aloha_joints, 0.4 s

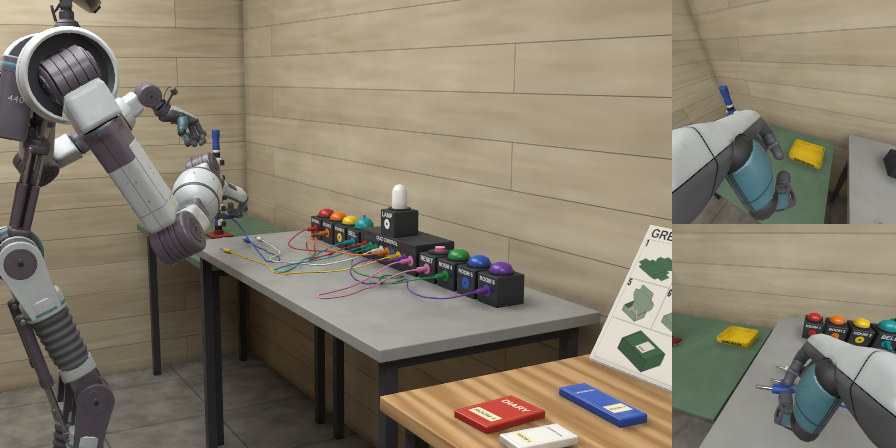R joints 41 8 -57 104 5 -74 75, 586 247 86, 1 47 -88, 100 -3 -1, 0, tips 24 44 133, 27 72 135, 9 56 79. L joints 11 51 26 117 48 -80 55, 595 554 301, 30 -36 -88, -76 -64 0, 10, tips 24 -37 133, 26 -80 135, 9 -54 93. Torso joints 539. Base. Camera -360 -2345 553, 45 87 -17, 89 -46 -1
[0.190, 0.884, 0.449, 2.044, 0.834, -1.390, 0.954, 0.08, 0.024, -0.037, 0.133, 0.026, -0.080, 0.135, 0.009, -0.054, 0.093, 0.718, 0.132, -0.993, 1.823, 0.085, -1.285, 1.305, 0.00, 0.024, 0.044, 0.133, 0.027, 0.072, 0.135, 0.009, 0.056, 0.079, 0.539, 0.000, 0.000, 0.000]

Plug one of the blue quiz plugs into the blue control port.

[0.191, 0.885, 0.449, 2.045, 0.834, -1.390, 0.954, 0.08, 0.024, -0.036, 0.133, 0.026, -0.080, 0.135, 0.008, -0.055, 0.092, 0.694, 0.207, -0.939, 1.966, 0.070, -1.391, 1.353, 0.00, 0.025, 0.049, 0.131, 0.027, 0.069, 0.134, 0.009, 0.056, 0.079, 0.539, 0.000, 0.000, 0.000]
